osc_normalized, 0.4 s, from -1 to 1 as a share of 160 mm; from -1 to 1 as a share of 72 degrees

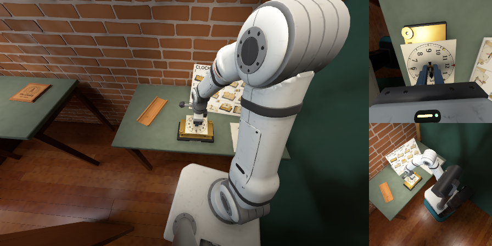R 399 207 104, 0 0 -100, 98 19 0, 15. Base. Camera -8 169 708, 53 15 -83, 27 -96 0

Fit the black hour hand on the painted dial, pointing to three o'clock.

[0.000, -0.005, 0.005, -0.002, 0.000, 0.003, 0.46, 0.000, 0.000, 0.000]
